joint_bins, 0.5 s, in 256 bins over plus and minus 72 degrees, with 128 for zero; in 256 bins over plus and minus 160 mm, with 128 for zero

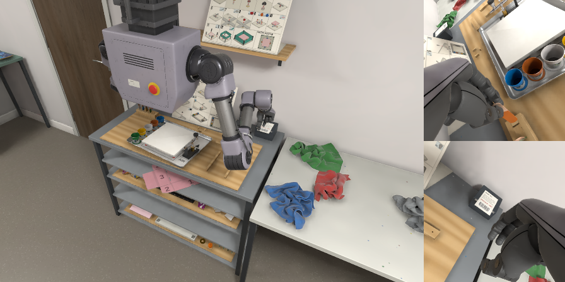R joints -13 21 132 15 -84 14, 380 -328 253, -9 0 -100, 100 -1 -9, 31, tips 15 24 124, 22 69 125, 5 70 125, -11 40 66, -27 38 59. L joints 24 29 70 54 -100 -97, 469 435 161, 0 15 -99, 2 99 15, 0, tips 15 -41 124, 21 -54 125, 5 -53 125, -12 -41 58, -27 -39 53. Torso joints 737. Base. Camera -744 -595 1019, 71 34 -61, 45 -89 2

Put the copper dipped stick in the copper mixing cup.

128 128 128 128 128 128 84 128 128 128 128 128 128 128 128 128 128 128 128 128 128 128 107 140 152 170 123 136 0 128 128 128 128 129 128 128 128 128 128 127 127 128 127 127 128 128 128 128
